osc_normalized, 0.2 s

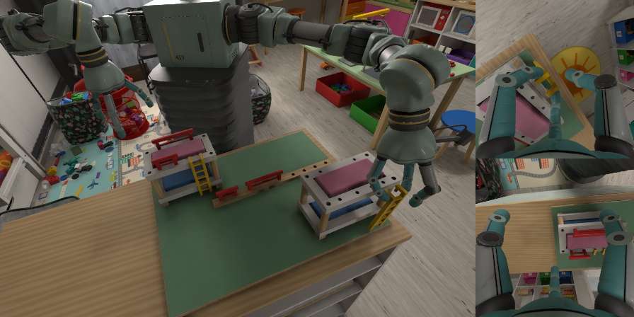R 448 -63 268, 0 0 -100, 0 100 0, 142, tips 0 -82 147, 71 41 147, -71 41 147. L 531 627 185, 27 19 -94, 77 54 33, 42, tips 0 28 145, 27 -14 146, -26 -13 146. Base. Camera 900 417 611, -68 -25 -69, -25 96 -10

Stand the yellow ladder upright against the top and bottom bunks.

[-0.001, -0.002, 0.000, 0.000, 0.000, 0.000, -1.00, 0.000, 0.000, 0.000, 0.000, 0.000, 0.000, 0.000, 0.000, 0.000, -0.095, -0.067, -0.001, 0.000, 0.000, 0.000, 0.62, 0.000, 0.000, 0.000, 0.000, 0.000, 0.000, 0.000, 0.000, 0.000, 0.000, 0.000, 0.000]
